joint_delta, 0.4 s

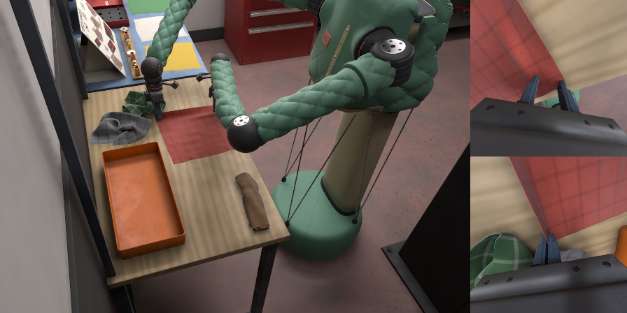R joints 91 41 -113 95 -81 55 -131, 808 -165 872, -1 26 -97, 0 97 26, 2. L joints 76 11 -100 110 70 -88 -116, 549 -172 866, 5 7 -100, -61 -79 -9, 38. Torso joints 733. Base. Camera 967 1176 2011, -25 -65 -72, -95 31 5

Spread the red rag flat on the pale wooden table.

R496502500497500498495499 L499500499500500501499501 B500500500
